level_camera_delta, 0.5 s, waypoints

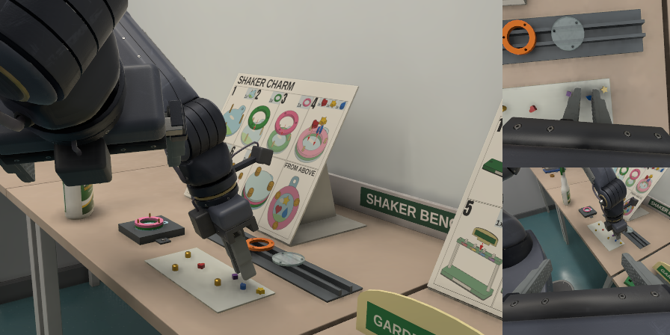R -126 105 467, -11 51 85, 98 -8 17, 110. L -9 337 783, 30 94 15, 44 0 -90, 16. Camera 370, 0 23 97, 100 -1 0

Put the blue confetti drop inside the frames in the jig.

R500500500 L498500500490432510500
